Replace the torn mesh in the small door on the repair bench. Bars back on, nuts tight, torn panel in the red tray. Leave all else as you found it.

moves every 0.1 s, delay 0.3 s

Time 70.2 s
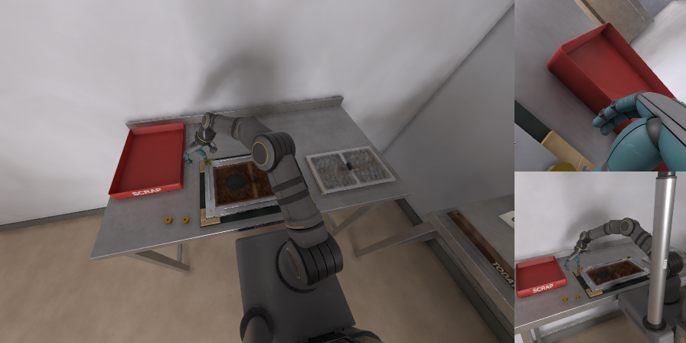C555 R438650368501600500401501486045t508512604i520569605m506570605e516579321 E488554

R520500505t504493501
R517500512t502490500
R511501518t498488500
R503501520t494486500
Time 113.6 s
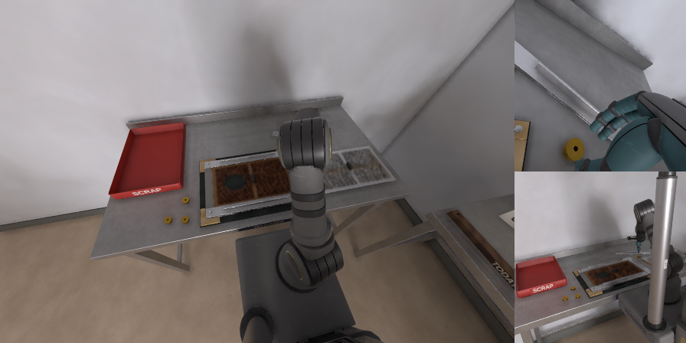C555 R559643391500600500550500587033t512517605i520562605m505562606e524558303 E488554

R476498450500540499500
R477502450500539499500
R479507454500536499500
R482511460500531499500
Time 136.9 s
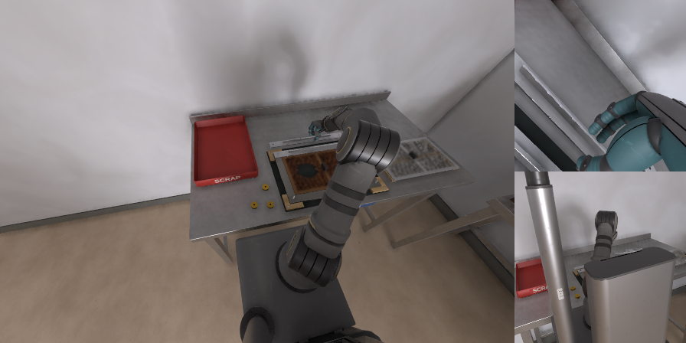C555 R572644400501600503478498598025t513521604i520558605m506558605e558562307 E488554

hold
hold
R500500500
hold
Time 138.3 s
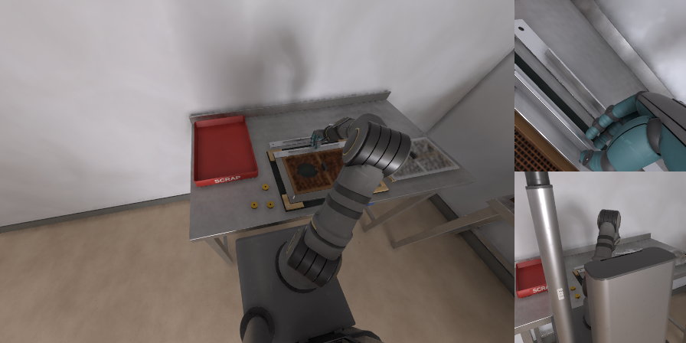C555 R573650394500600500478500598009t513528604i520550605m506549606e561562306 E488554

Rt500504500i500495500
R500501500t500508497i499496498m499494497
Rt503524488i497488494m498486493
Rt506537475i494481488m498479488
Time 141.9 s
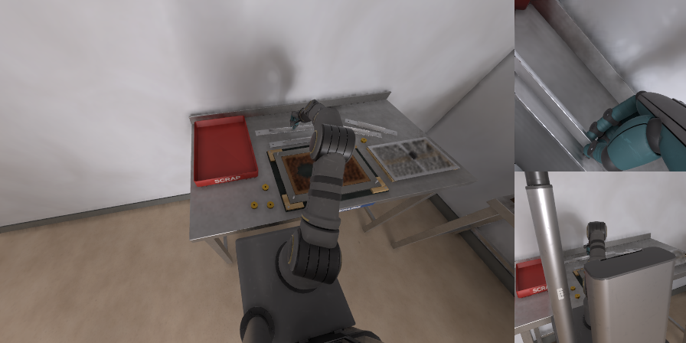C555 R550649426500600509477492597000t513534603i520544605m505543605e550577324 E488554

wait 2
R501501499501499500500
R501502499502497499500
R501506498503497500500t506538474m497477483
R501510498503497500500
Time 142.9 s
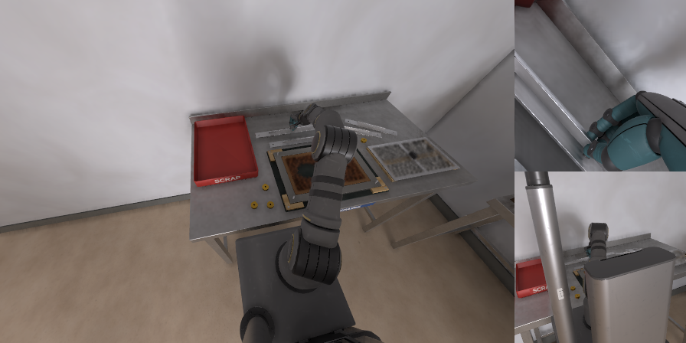C555 R551652426500599512474488596000t513534603i520544605m505543605e553578324 E488554

hold
hold
hold
Rt504530483i495484492m498482488
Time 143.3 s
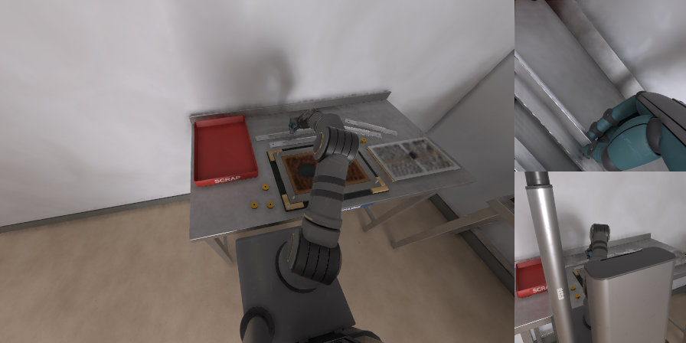C555 R551656426500599512474488596000t513534603i520544605m505543605e553580325 E488554

R500498500t501511496i498494498m499493497
R500497500t500499500i500501500m500501500
R500494500t500499500m500501500
R500488500t500499499i500502499m500502499
R500480499t500499499i500502499m500502499
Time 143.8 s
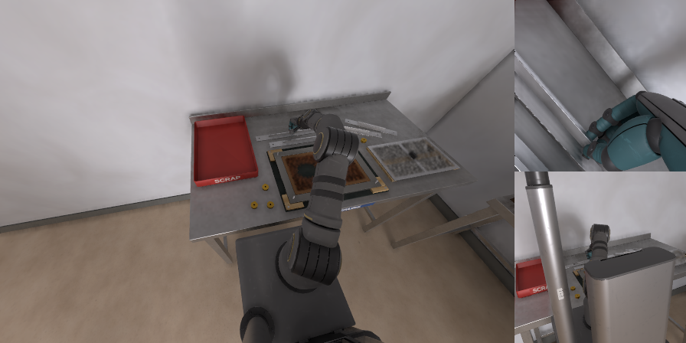C555 R551656426500599512474488596000t513532604i520545605m505544606e553580325 E488554

R502473497500502500500t500496500i500506500m500507500
R504469493499506501500t500489500i500511500m500512500
R508470484499513502500t500487501i500514501m500515500
R512473474498520502500m500511500
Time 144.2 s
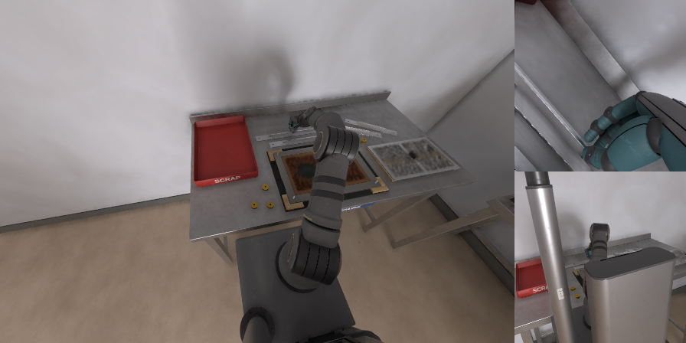C555 R551651426500599513474488596005t513530603i521548605m505547605e552577323 E488554

R517481462497529503500
R521487454497535503500
R524493448497540504500
R526496446497542504500
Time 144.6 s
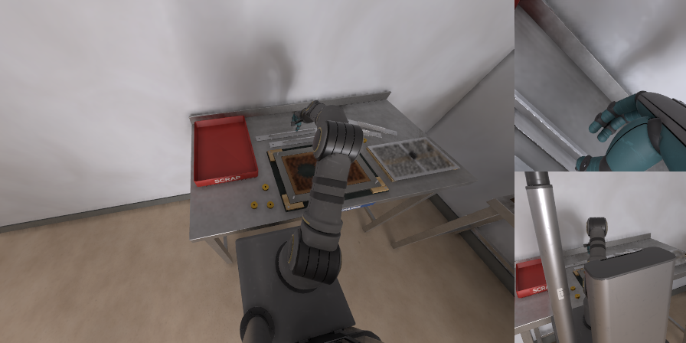C555 R554642419500599511492489599030t513518604i521561605m505561605e547567317 E488554

R526498445496543503500
R526499446496543503500
R526499446496543502500
R527499446497543501500e446509489
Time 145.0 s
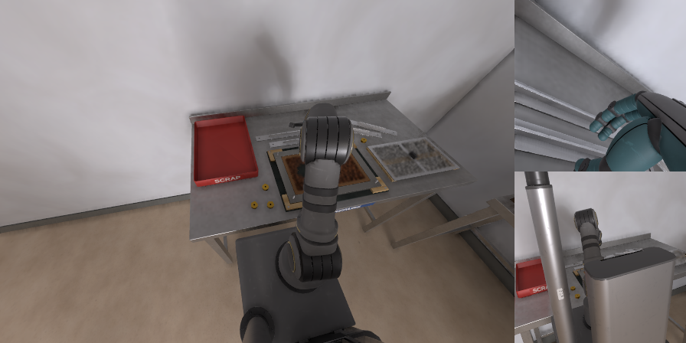C555 R562641402499600507537493593032t513517604i521561606m505562605e533559308 E488554

R527501446496543500500e448515493
R525503447496542500500
R523508451496539500500
R521513457497535499500
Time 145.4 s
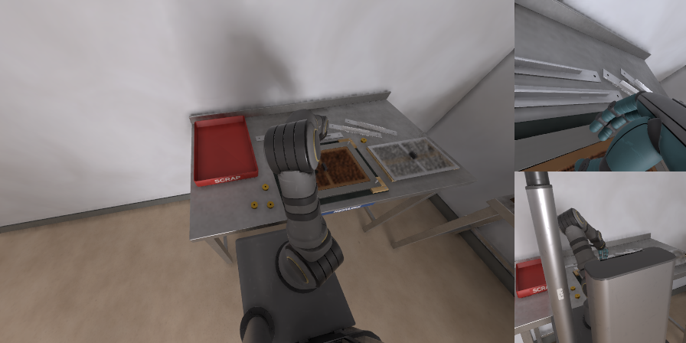C555 R571641384499600504576498566032t513517604i521561606m505562605e517560303 E488554

R516515467497527499500
R511514477498519499500
R506509487
R503505494499505500500
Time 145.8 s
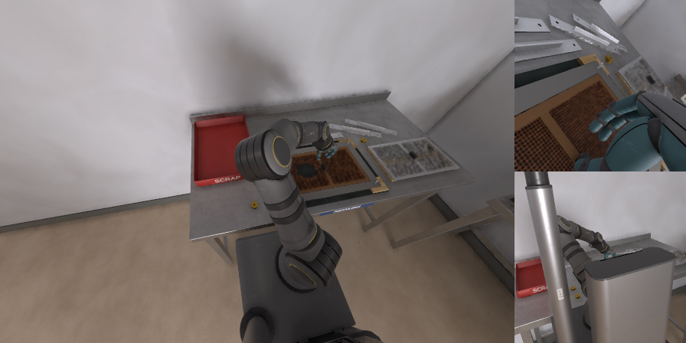C555 R578645369500600501595500530032t513517604i521561606m505562605e507566304 E488554

hold
R501500500
hold
hold
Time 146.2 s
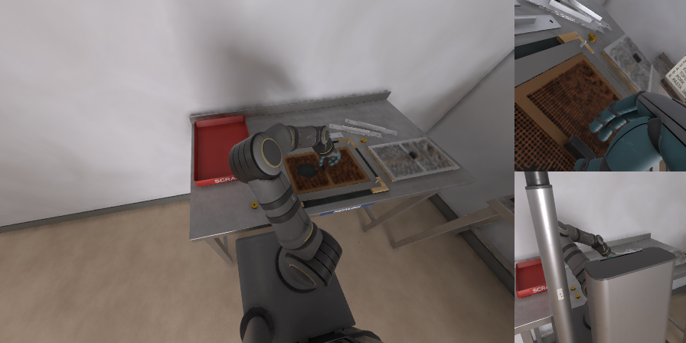C555 R579647366500600500598500521032t513517604i521561606m505562605e505568305 E488554

hold
hold
R501500501
hold
hold
R500500501
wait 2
R501502500t500505500i499494500m500495500
R501504500
R501507500t500505500i500494500m500495500
R500510500t500504500i500494500m500495500
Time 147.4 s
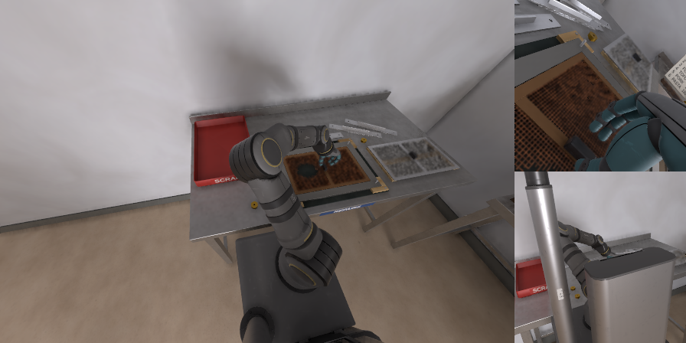C555 R579647366500600500598500521032t513517604i521561606m505562605e505568306 E488554

R500511500t500504500i500494500m500495500
R500511500t500504500i500494500m500495500
R500509500t500504500i500494500m500495500
R500507500t499504500i500499500m500495500
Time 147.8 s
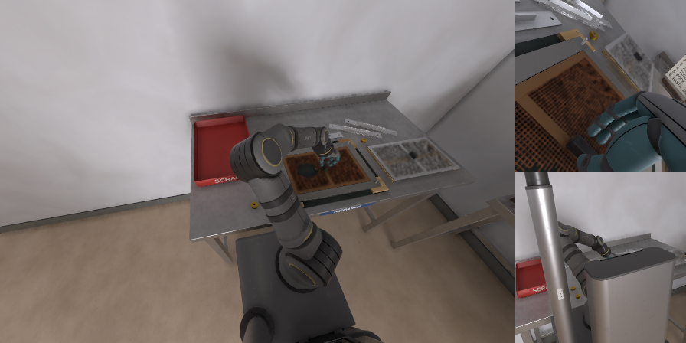C555 R579649366500600500598500521019t513523604i520554606m505555605e505569307 E488554

Rt499504500m500495500
Rt500504500
Rt501508498i499493498m500496498
Rt503524489i497484494m499488493
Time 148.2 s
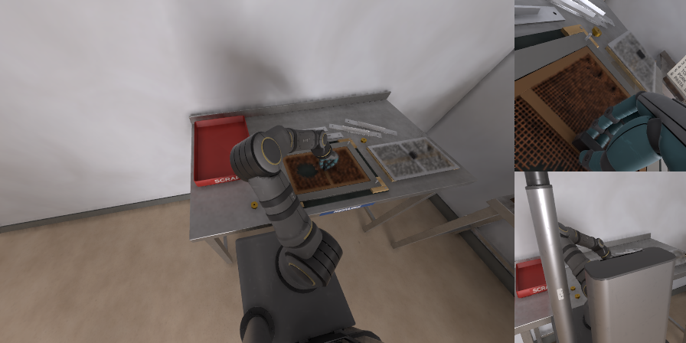C555 R579652366500600500598500521010t513527605i520550606m505550606e505570308 E488554

Rt506537477i495477489m498480487
Rt506540472i495476487m498479486
R501499500i495476487m498478487
R501497501t506539473
R501494501
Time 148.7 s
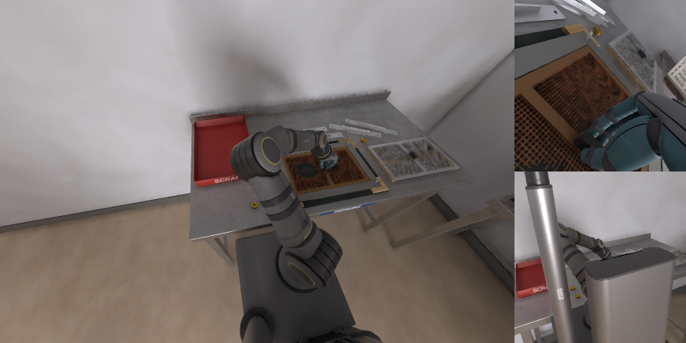C555 R579652366500600500598500521005t513530604i521548605m506548605e505570308 E488554

R500491501
R500489500
R500488500
R501488500
R500490500
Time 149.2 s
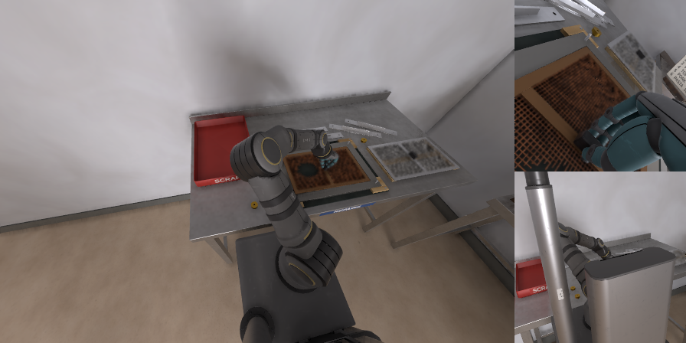C555 R579651366500600500598500521005t513530604i520548605m506548605e505570307 E488554

hold
hold
hold
R501499501
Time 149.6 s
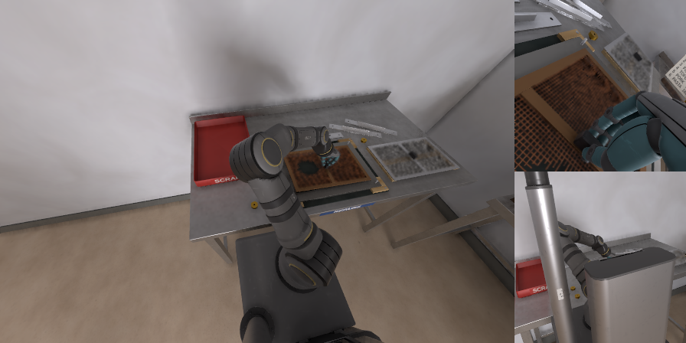C555 R579647366500600500598500521005t513530604i520548605m506548605e505568305 E488554

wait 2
R501497500
R500494500
R496487501500498500500
R491482503500496500500
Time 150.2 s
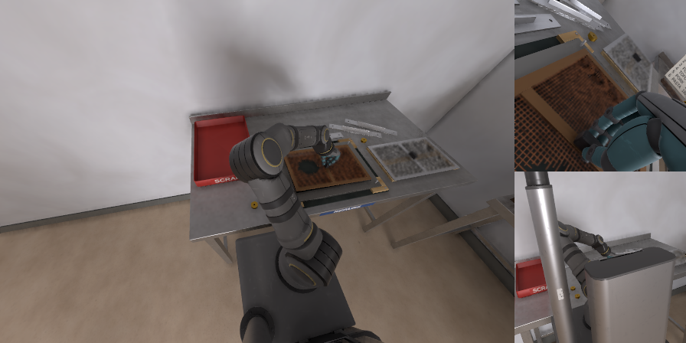C555 R579647366500600500598500521005t513530604i520548605m506548605e505568305 E488554

R481478506500492500500
R471477508501489500500
R459480511501484500500
R450486513501481500500
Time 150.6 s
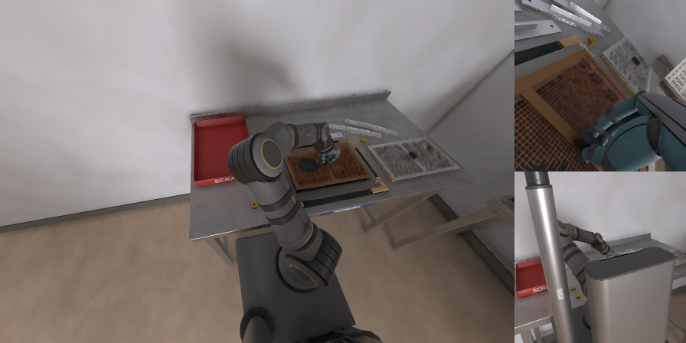C555 R577642367500600500597500525005t513530604i520548605m506548605e505566302 E488554

R444492515500478500500
R441496517500477500500
R440498517500476500500t507539474m498478485
R439499517501476500500
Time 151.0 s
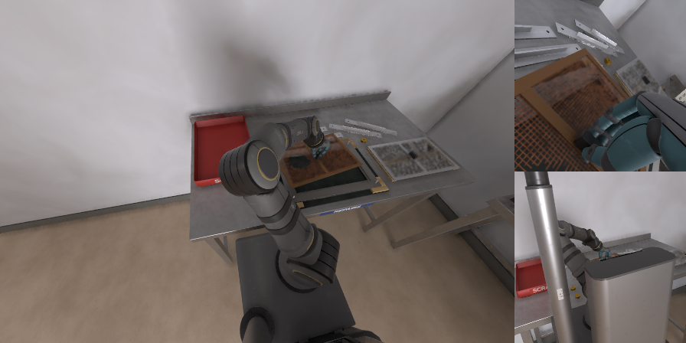C555 R562637371500600501590499543005t513530604i520548605m506548605e502563293 E488554

R439500516501476501500
R439500517501476501500
R440500517501476500500
R439500517501476500500
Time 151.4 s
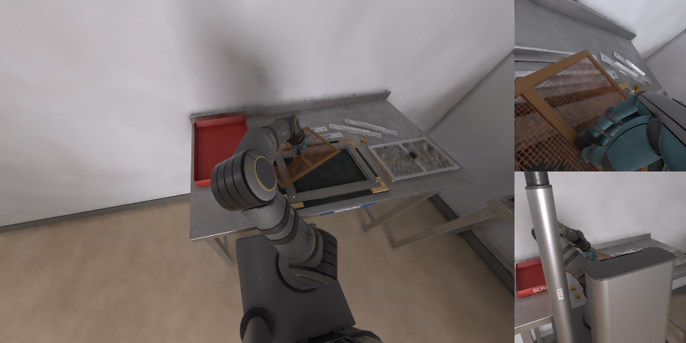C555 R542636376500600501575499566005t513530604i520548605m505548605e500561287 E488554

R440500517501476500500
R439499517501476500500
R440499517501476500500
R440499516501476500500
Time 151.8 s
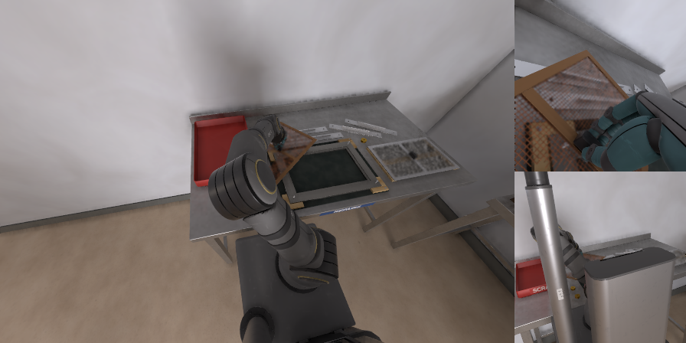C555 R522637381500600502555498583005t513530604i520548605m505548605e501561285 E488554

R440499517501476500500
R440499517501475500500
R440500517501475500500
R440500517501476500500
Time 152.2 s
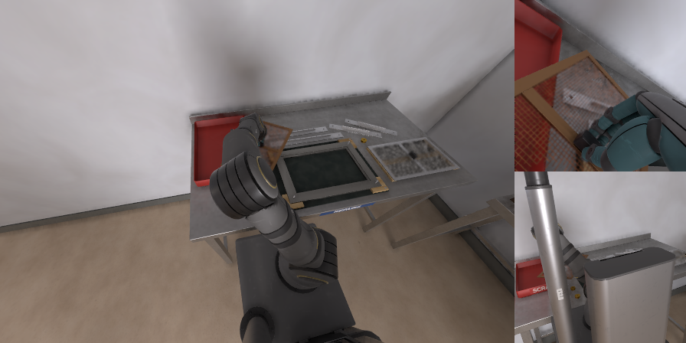C555 R502637386500600503531497595005t513530604i520548605m505548605e501561286 E488554

R440501516501476500500
R442502516501477500500
R448505514501479500500
R456507513501482500500
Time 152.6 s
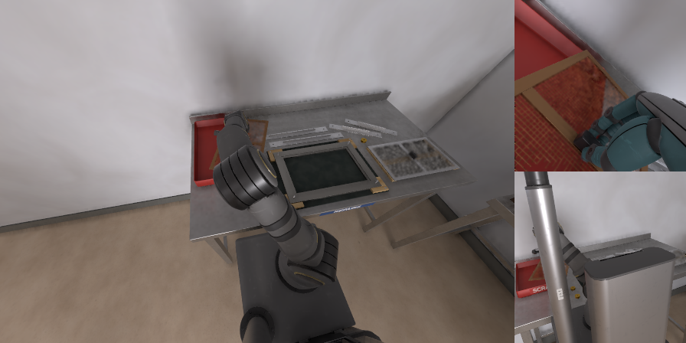C555 R482637391500600504504496600005t513530604i520548605m505548605e501563292 E488554

R467509509501487500500
R478508507500491501500
R489506503500495501500
hold
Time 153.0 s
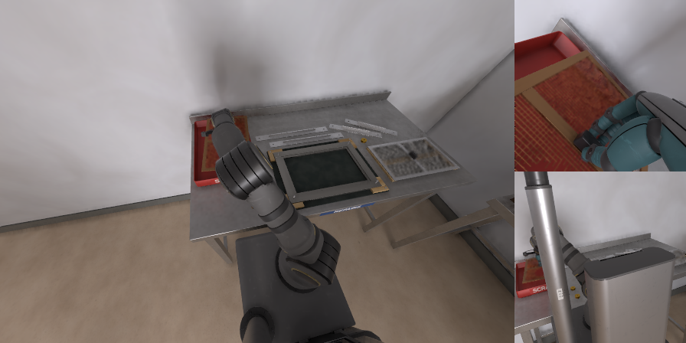C555 R467639395500600505482495598005t513530604i520548605m505548605e500568298 E488554

R500500501
hold
hold
hold
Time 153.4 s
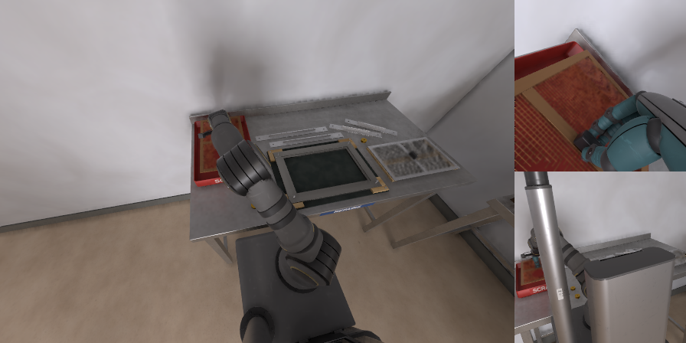C555 R464641396499600505478495597005t513530604i520548605m505548605e500569300 E488554

R500499503
R499499507
R498500514500499500500t505539474i495476488
R497502519499499501500
R497506522499498501500
R498510521
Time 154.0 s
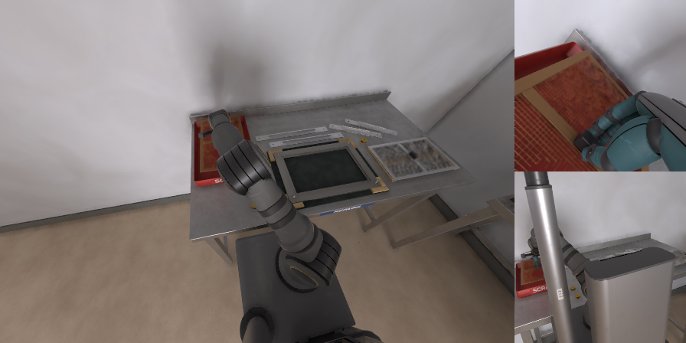C555 R463641397499600505478495597005t513530604i520548605m505548605e500570302 E488554

R498517515
R499523509
R500526504
R501525501
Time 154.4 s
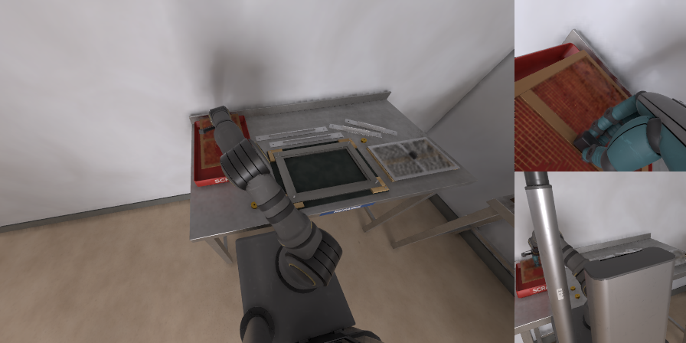C555 R462643404498600504477496597005t512530604i520548606m505548605e500576308 E488554

R501521500
R501518499i495478488m498480487
R501519499t507541472i495477487m499480488
R501520499
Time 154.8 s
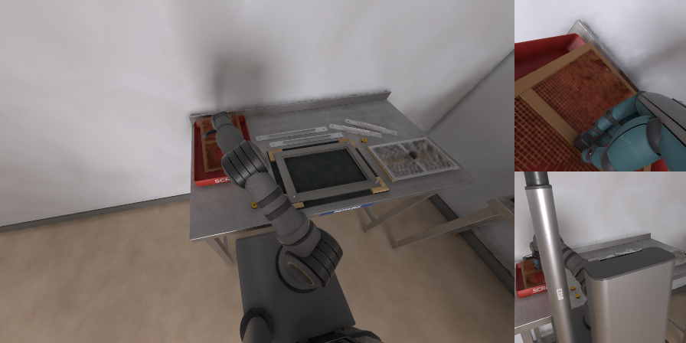C555 R461650406497600505476495597005t512529604i520547606m505547604e499579310 E488554

hold
hold
R502519499
hold
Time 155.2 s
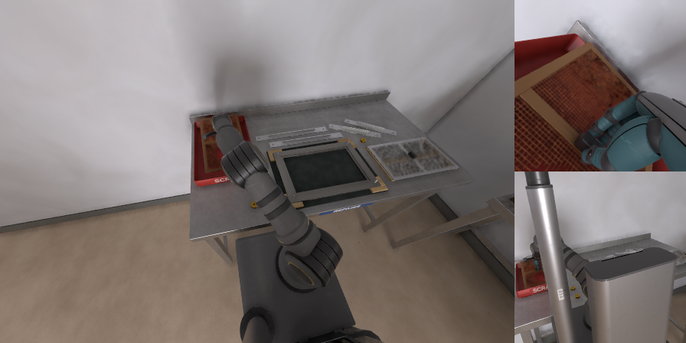C555 R461650407497600506476493597005t512529604i520546605m505547604e498580311 E488554

hold
R502516499
R502511499
R502503499
R502493498
R502486496
R503480492e499488489
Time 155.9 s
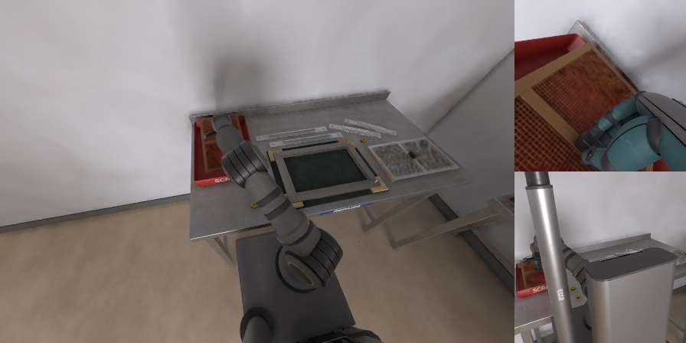C555 R461650407497600505476494597005t512529604i519546605m504547604e499579311 E488554

R503481485500501500500e498484484
R504488479499502500500e497482480
R504496478
R504502480499502500500
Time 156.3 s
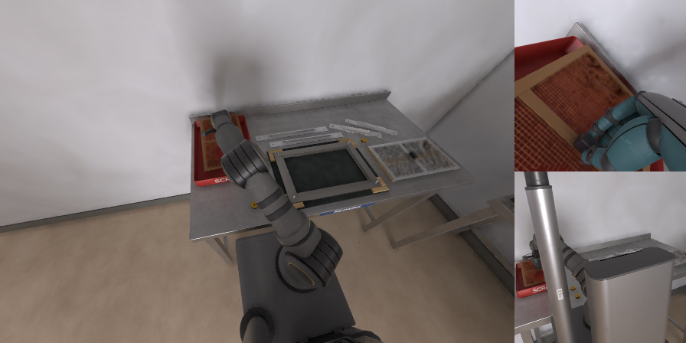C555 R462645404498600504476496597005t512529604i519546605m504547604e499576307 E488554

R503505487
R502506493500501500500
hold
hold
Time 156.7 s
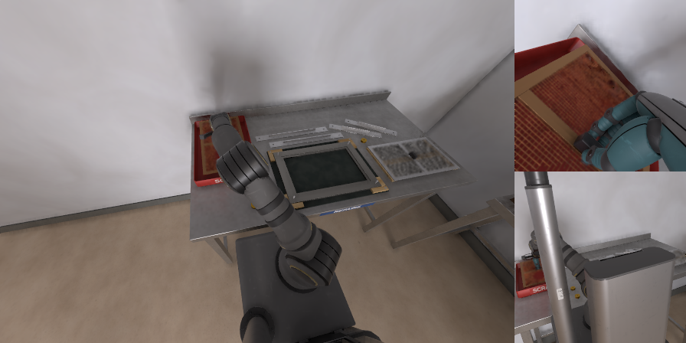C555 R463645397498600504479496598005t512529604i519546605m504547604e498572302 E488554

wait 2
R500502500499500500500
R501506500498501500500
R501512501497501500500
R501516501496501500500
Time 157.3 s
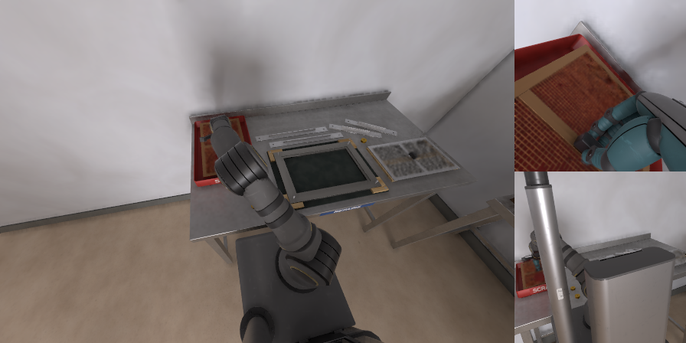C555 R463647396498600504479496598005t512529604i519546605m504547604e498572302 E488554

R501518501496501500500
R501516501
R501512500
R501508500
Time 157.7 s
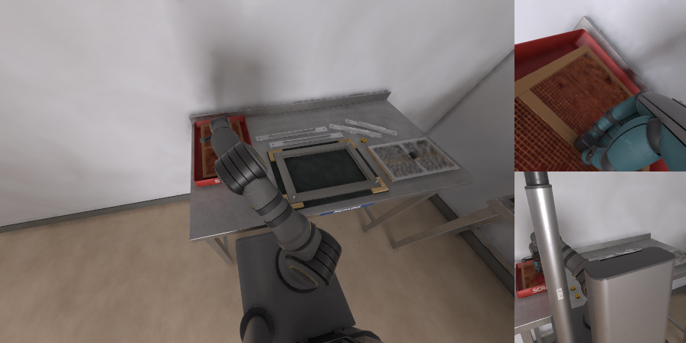C555 R463651396498600500480500598005t512529604i519546605m504547604e497574304 E488554

hold
hold
hold
hold
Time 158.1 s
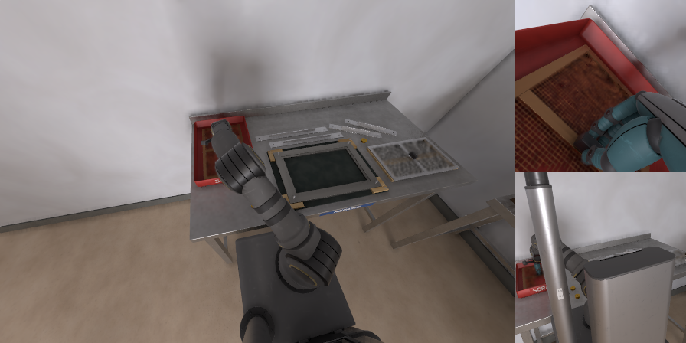C555 R463655396498600498481501598005t512529604i519546605m504547604e497576305 E488554

hold
Rt506534482i497483492m500484491
R501498500t502513496i499494498m500494498
R501496500t500499500i501500500m500501500
R501494500t500499500i501501500
R501488500t499499499i500501499m500502499
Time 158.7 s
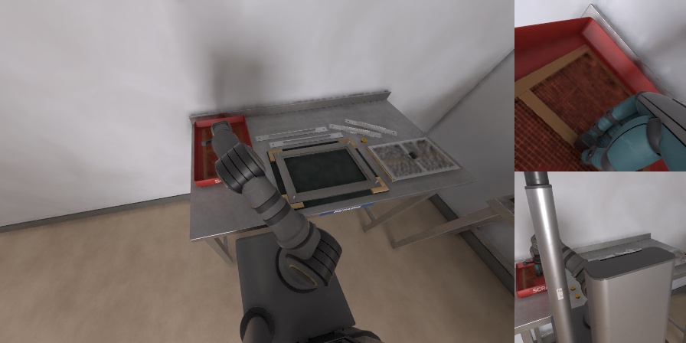C555 R463655397498600498481501598006t512528604i518547605m504547604e497576305 E488554

R501482500t500499499i500502499m500502499
R505475498500497500500t500496500i500506500m500506500
R512472496500495500500t500491500i500512500m500512501
R524472491500489500500t501489500i500514500m501514501
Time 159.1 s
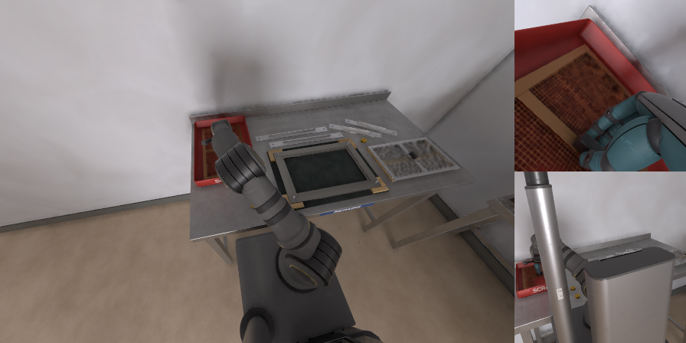C555 R463653397498600499481501598011t512525604i519548605m504549604e498575304 E488554

R537476486500484500500t501492500i500511500m501510501
R550483480500478500500
R559489476500473500500
R565494474500470500500
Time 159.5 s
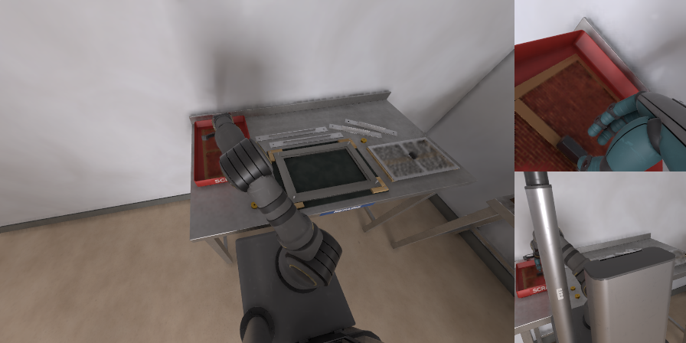C555 R467644395498600499474501596031t512517604i520560605m505561605e505566303 E488554

R567496473500468500500
R568498472501467500500
R568498472501467500500e542490490
R568499472501467501500e532494491
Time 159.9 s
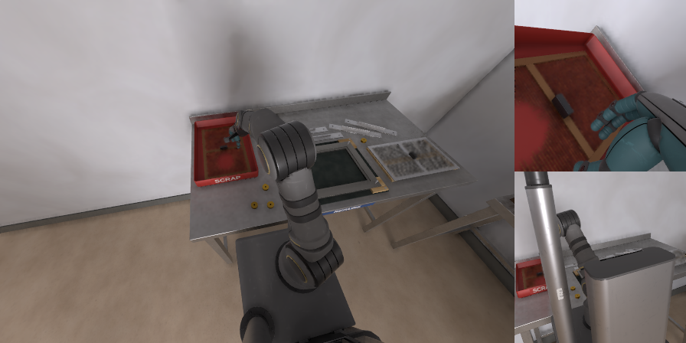C555 R486641388499600498447501585037t513514604i520564605m505564605e526556302 E488554

R568499472500468501500
R569500473500468501500
R570500472499468500500
R570500472499468500500
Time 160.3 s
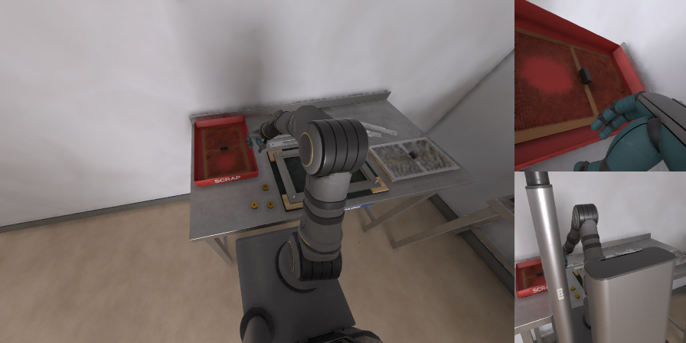C555 R508640379500600500420500560037t513514604i520564605m505564605e539553299 E488554

R569500472499468500500
R570500472499468500500
R568501472499468500500
R564501474499471499500
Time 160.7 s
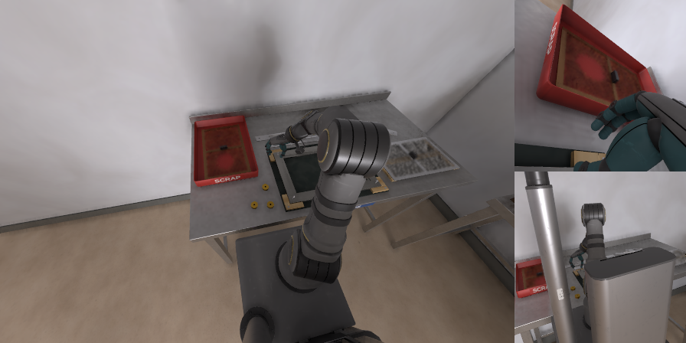C555 R530640370500600500404500529037t513514604i520564605m505564605e546554299 E488554

R556501477499474499500
R543500483499480499500
R530500488499486500500
R517500493
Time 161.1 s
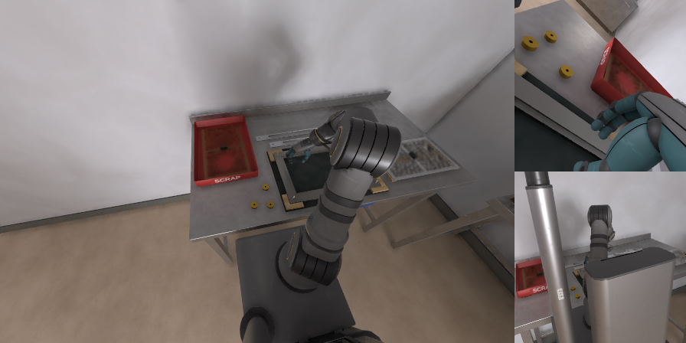C555 R551640362500600501400500494037t513514604i520564605m505564605e552557302 E488554

R507500497
hold
hold
hold
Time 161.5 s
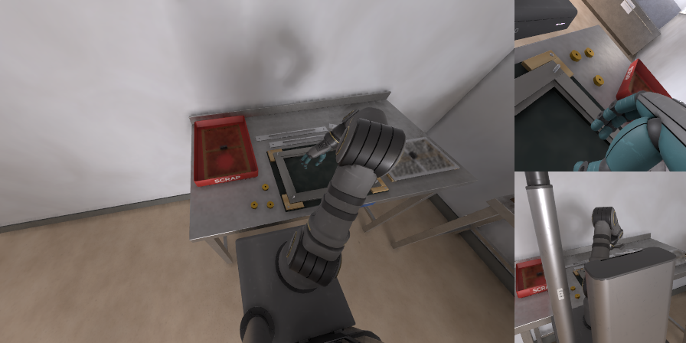C555 R561640358500600500402500479037t513514604i520564605m505564605e555558304 E488554

hold
B500498500
B500493500
B500484500
B500475500
B500466500
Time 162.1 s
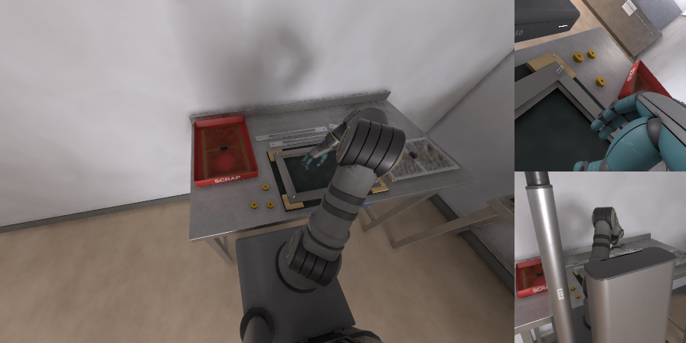C555 R561640358500600500402500479037t513514604i520564605m505564605e556558304 E488554

B500458500
B500451500
B500444500
B500439500
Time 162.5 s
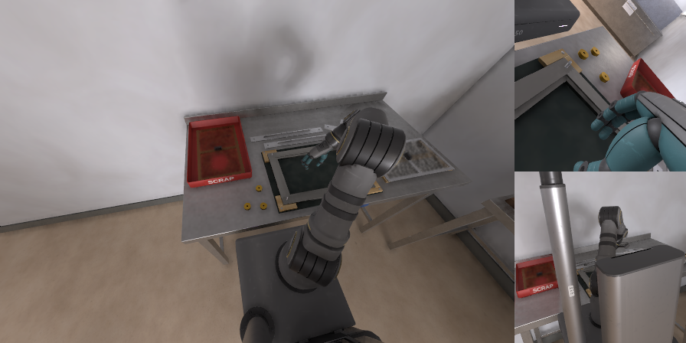C555 R561640358500600500402500479037t513514604i520564605m505564605e558558304 E488554

B500433500
B500430500
B500426500
B499424500
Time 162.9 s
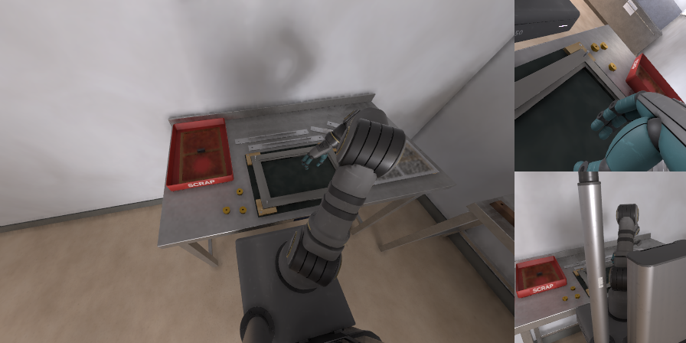C555 R561640358500600500402500479037t513514604i520564605m505564605e558558305 E488554

B499423500
R501500500 B500423500
B500424500
B500427500
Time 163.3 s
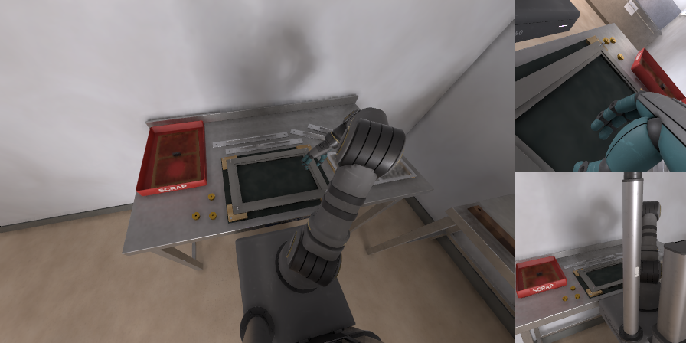C555 R561640357500600500402500479037t513514604i520564605m505564605e559558304 E488554

B500430500
B500434500
B500439500
B499445500
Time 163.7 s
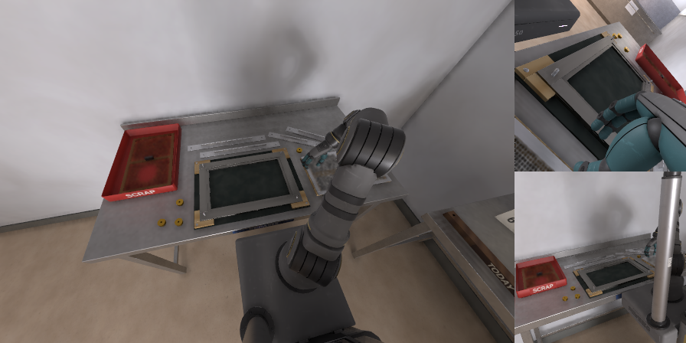C555 R561640358500600500402500479037t513514604i520564605m505564605e558558305 E488554

B500452500
B500459500
B500467500
B500476500
